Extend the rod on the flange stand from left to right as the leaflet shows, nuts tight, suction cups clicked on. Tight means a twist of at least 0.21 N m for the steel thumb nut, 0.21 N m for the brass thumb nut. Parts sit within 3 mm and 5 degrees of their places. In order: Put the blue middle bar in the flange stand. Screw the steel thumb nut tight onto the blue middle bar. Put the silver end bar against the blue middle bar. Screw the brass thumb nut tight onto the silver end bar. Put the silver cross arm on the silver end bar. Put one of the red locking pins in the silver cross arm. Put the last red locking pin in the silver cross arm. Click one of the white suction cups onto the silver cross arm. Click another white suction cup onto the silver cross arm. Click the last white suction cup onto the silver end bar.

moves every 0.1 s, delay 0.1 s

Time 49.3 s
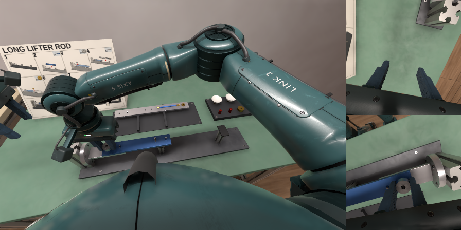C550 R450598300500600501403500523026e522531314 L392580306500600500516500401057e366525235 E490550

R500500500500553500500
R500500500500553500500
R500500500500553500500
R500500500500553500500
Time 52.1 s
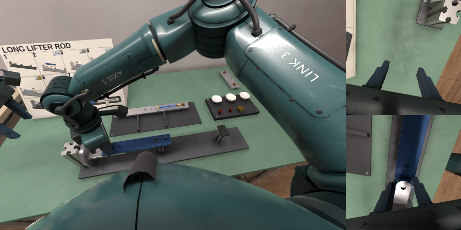C550 R449598300500600501553501415037e518516309 L392580306500600500516500401057e366525235 E490550

R500500500500480500500
R500500500500460500500
R500500500500450500500
R500499500500448500500
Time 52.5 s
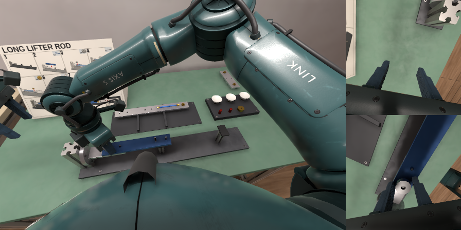C550 R449598300500600501591500458037e519519310 L392580306500600500516500401057e366525235 E490550

R500499500500447500500
R500500501500447500500
R500500500500447500500
R500500500500447500500
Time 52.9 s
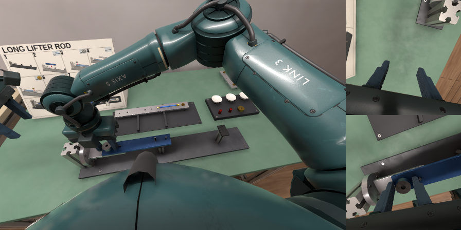C550 R450598300500600501597499526037e520522312 L392580306500600500516500401057e366525235 E490550

R500500499500447500500
R500500500500448500500
R500500500500448500500
R500500501500447500500
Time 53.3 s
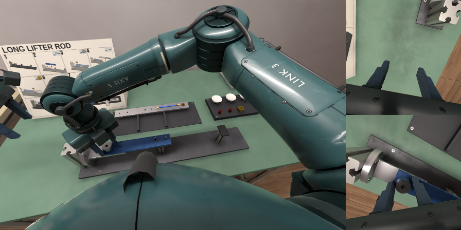C550 R450598300500600501542499591037e521525313 L392580306500600500516500401057e366525235 E490550

R500500500500447500500
R500500500500448500500
R500500500500447500500
R500500500500447500500
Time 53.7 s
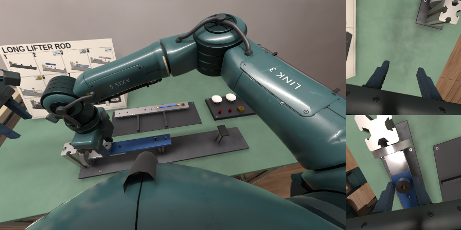C550 R450598300500600501465499594037e521528313 L392580306500600500516500401057e366525235 E490550

R500500500500447500500
R500500500500448500500
R500500500500448500500
R500500500500447500500
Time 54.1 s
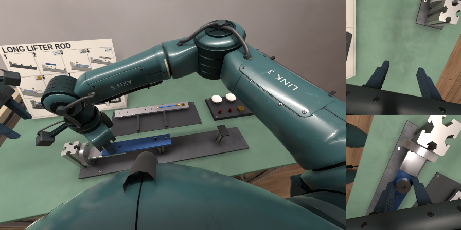C550 R450598300500600501414499551037e522530314 L392580306500600500516500401057e366525235 E490550

R500500500500447500500
R500500500500447500500
R500500500500447500500
R500500500500450499500
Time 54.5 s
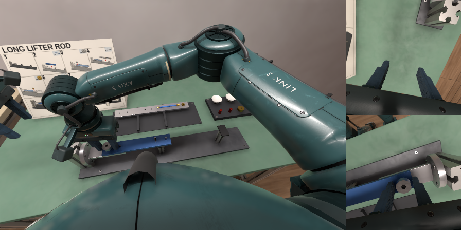C550 R450598300500600501406500465037e522532314 L392580306500600500516500401057e366525235 E490550

R500500500500468499500
R500500500500487500500
hold
hold
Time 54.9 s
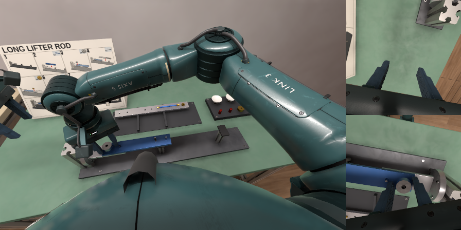C550 R450598300500600501415501447037e522532314 L392580306500600500516500401057e366525235 E490550

R500500500500501500463
hold
hold
hold
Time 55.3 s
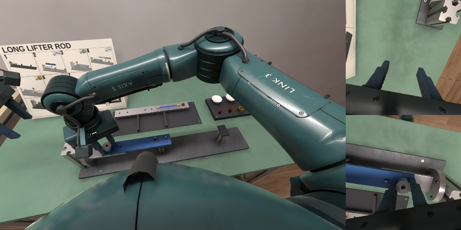C550 R450598300500600501415500447026e522532314 L392580306500600500516500401057e366525235 E490550

R500500500500502500500
R500500500500519500500
R500500500500539500500
R501500500500549500500e498494499
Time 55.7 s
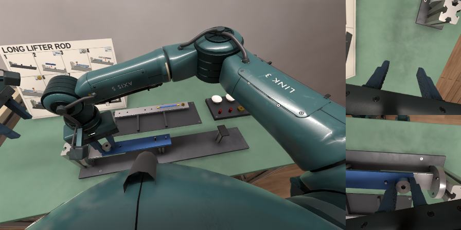C550 R450598300500600501404500474026e522532314 L392580306500600500516500401057e366525235 E490550

R501500500500550500500
R500500500500550500500
R500500500500551500500
R500500500500551500500
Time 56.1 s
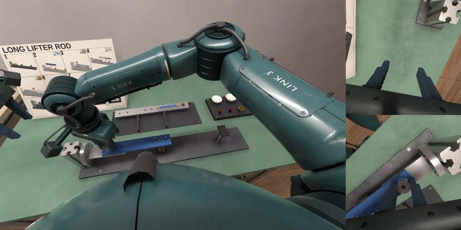C550 R450598300500600501416499555026e521530314 L392580306500600500516500401057e366525235 E490550

R500501500500551500500
R500501500500551500500
R500501500500551500500
R500501500500551500500
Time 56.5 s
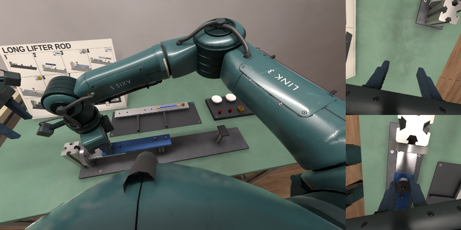C550 R450598300500600501468499595026e521529314 L392580306500600500516500401057e366525235 E490550

R500501500500551500500
R500501500500551500500
R500501500500550500500e499492498
R500501500500550500500
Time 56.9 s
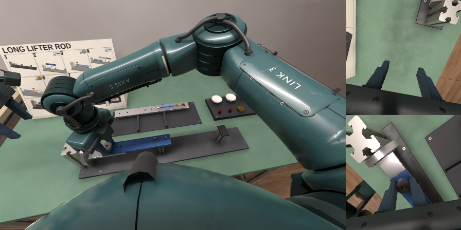C550 R449598300500600501550499587026e521526313 L392580306500600500516500401057e366525235 E490550

R500501500500551500500
R500501500500551500500
R500501500500551500500
R500501500500551500500
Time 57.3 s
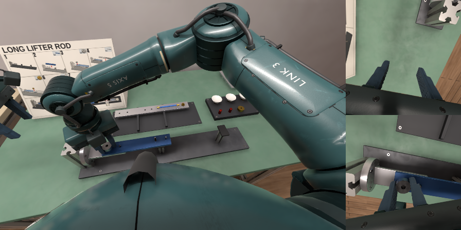C550 R449598300500600501593499537026e520523312 L392580306500600500516500401057e366525235 E490550

R500501500500551500500
R500501500500551500500
R500501500500548500500
R500501500500531500500
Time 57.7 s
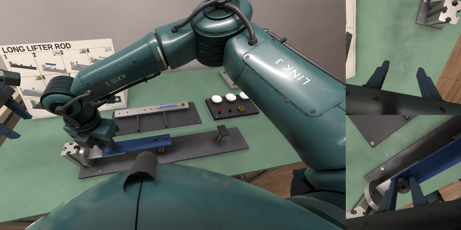C550 R449598300500600501594500465026e519520311 L392580306500600500516500401057e366525235 E490550

R500501500500513500500
hold
hold
R500501500500515500500
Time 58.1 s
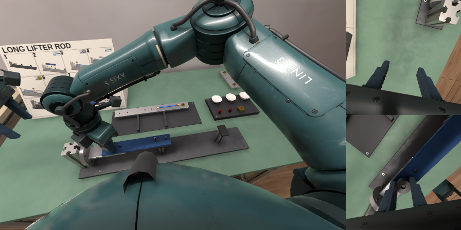C550 R449598300500600501589500455026e519520311 L392580306500600500516500401057e366525235 E490550

R500502500500528500500
R500502500500521500500
R500501500500509500500
hold
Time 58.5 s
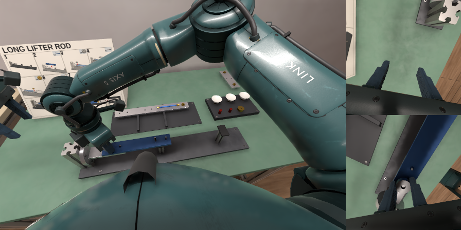C550 R449598300500600501575501433026e519518310 L392580306500600500516500401057e366525235 E490550

hold
R501501500500501500515
R501501500500501500514
hold
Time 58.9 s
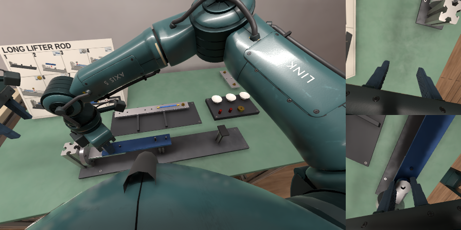C550 R450598300500600501574501433038e519518310 L392580306500600500516500401057e366525235 E490550

hold
hold
R499495501
R500489501
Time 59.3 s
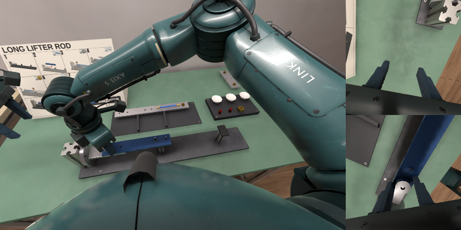C550 R449597300500600501574501433040e519518310 L392580306500600500516500401057e366525235 E490550

R504483502500496500500
R510481504500491500500
R524485510500483500500
R539491516500475500500
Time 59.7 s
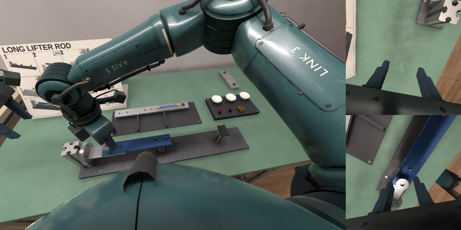C550 R457590303500600501585501448040e526514312 L392580306500600500516500401057e366525235 E490550

R547495520500471500500
R550496522500469500500 L502500501
R551497522499468500500 L508503504
R551499522499469499500 L516506509
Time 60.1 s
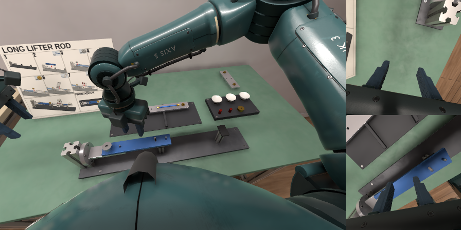C550 R476588311499600501599501486040e548514318 L394581306500600500516500401057e367524236 E490550

R551501522500469499500 L527509516
R551503521500468500500e552503498 L535512521
R550507521500468500500 L541515524
R550509522500469500500 L543516525e518488544
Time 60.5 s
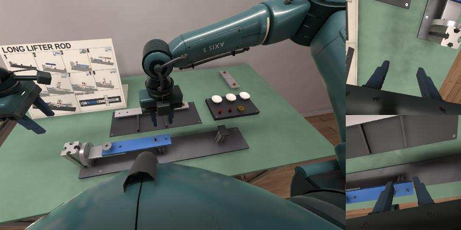C550 R501590321499600500593501537040e571516317 L410587316500600500516500401057e371520250 E490550

R550511522500469500500 L544516525e521489544
R549511522500468500500 L544515525
R549511521501468500500 L544515525
R550511521501468499500 L544516526
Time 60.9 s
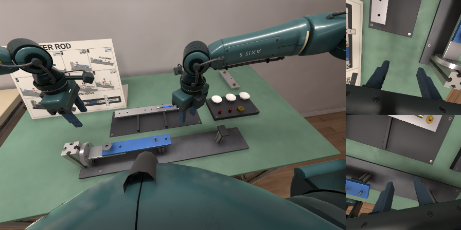C550 R520595328499600500570501571040e591522312 L427593325499600499516499401057e381517269 E490550

R550511522500468499500 L544516526
R550511522500469500500 L544516525
R550511522500469500500 L544516525e537506535
R549511522501468500500e526506479 L544515525
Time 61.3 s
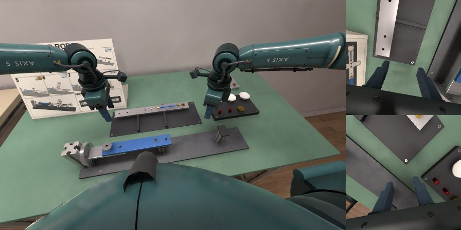C550 R545600338500600500525500597040e606527302 L449601337500600499516499401057e396520286 E490550

R549511522501468500500 L544515525
R550510522500468499500 L544516526
R550511522500468499500 L543516525
R548511521500469500500 L542515524500500500500
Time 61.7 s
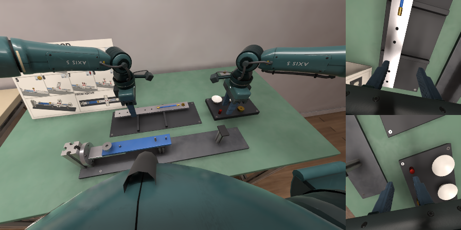C550 R564604346500600500484500599040e614530295 L466607346500600499516499401057e414526297 E490550

R542511518501473500500 L536513521
R534509515501477500500 L528510517
R524506511500484499500 L518507512
R515503507500490499500 L511504507
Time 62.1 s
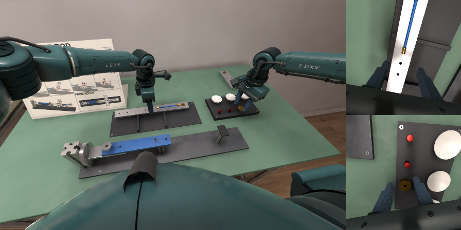C550 R579608352500600500452500588040e617533291 L478611353500600499516499401057e429533302 E490550

R506502503 L505502504
R502501501
hold
hold
hold
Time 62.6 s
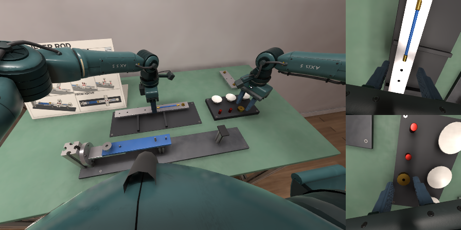C550 R581609353500600500449500586040e617533291 L480612354500600499516499401057e431534303 E490550

hold
L500505500
L500510500
R500500500500499500500 L500513500
L500512500
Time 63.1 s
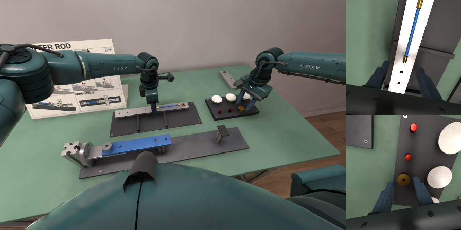C550 R581608353500600500448500586040e617533291 L480616354500600499516499401057e431536303 E490550

L500510500
L500507500
L500504500
hold
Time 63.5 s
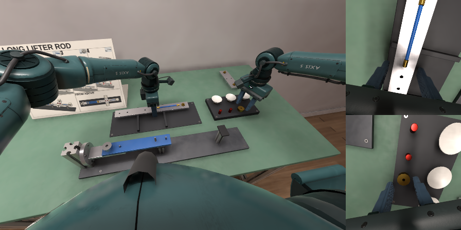C550 R581608353500600500448500586040e617533291 L480619354500600499516499401057e432538303 E490550

hold
hold
L500500501500500499460
L500500501500500499460
L500500500500500500460
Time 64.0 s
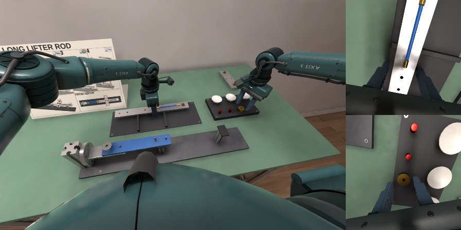C550 R581608353500600500448500586040e617533291 L480619354501600499516499401042e432538303 E490550

L500500499500500500460
L500500500500500500460
hold
R499503500 L500495499
R499508500e499499501 L501488498
